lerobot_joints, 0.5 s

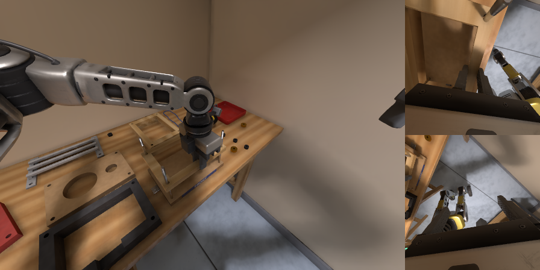R joints 7 122 30 117 -43 103 -140, 268 -302 1213, 0 0 -100, 0 -100 0, 110. L joints 103 17 -101 103 100 -80 35, 383 9 981, 0 0 -100, -75 -66 0, 22. Torso joints 421. Base. Head 0 40. Camera 125 0 1303, 76 0 -64, 0 -100 0
{"right_j1.pos": 7.1, "right_j2.pos": 122.1, "right_j3.pos": 30.1, "right_j4.pos": 117.2, "right_j5.pos": -43.0, "right_j6.pos": 103.2, "right_j7.pos": -140.2, "right_grip.pos": 100, "left_j1.pos": 102.7, "left_j2.pos": 16.9, "left_j3.pos": -101.0, "left_j4.pos": 103.1, "left_j5.pos": 100.3, "left_j6.pos": -80.2, "left_j7.pos": 35.3, "left_grip.pos": 20, "t1.pos": 420.6, "forward.pos": 0.0, "left.pos": 0.0, "turn_left.pos": 0.0, "pan.pos": -0.1, "tilt.pos": 40.1}

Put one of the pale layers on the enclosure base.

{"right_j1.pos": 7.2, "right_j2.pos": 122.1, "right_j3.pos": 30.0, "right_j4.pos": 117.2, "right_j5.pos": -43.0, "right_j6.pos": 103.2, "right_j7.pos": -140.2, "right_grip.pos": 100, "left_j1.pos": 96.5, "left_j2.pos": 15.8, "left_j3.pos": -105.4, "left_j4.pos": 102.6, "left_j5.pos": 93.1, "left_j6.pos": -75.5, "left_j7.pos": 36.8, "left_grip.pos": 0, "t1.pos": 420.8, "forward.pos": -0.2, "left.pos": 0.0, "turn_left.pos": 0.0, "pan.pos": -0.1, "tilt.pos": 40.1}
